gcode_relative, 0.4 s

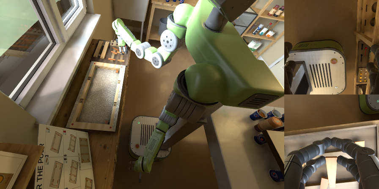R 377 -565 850, -24 2 -97, 10 100 0, 0, tips 18 -7 147, 18 6 147, -18 16 146, -18 -18 147. L 148 347 572, 0 0 -100, 99 -11 0, 126, tips 18 74 147, 18 -74 147, -18 -74 147, -18 74 147. Base. Camera 276 436 1636, -9 -57 -82, -99 -5 14

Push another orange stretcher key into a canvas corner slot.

T1 G91 G1 X52.0 Y78.6 Z28.9 A-0.1 B0.1 C-18.3 S0.0
T1 M100 (index) 0.0 1.1 0.1
T2 G91 G1 X0.0 Y0.4 Z-0.2
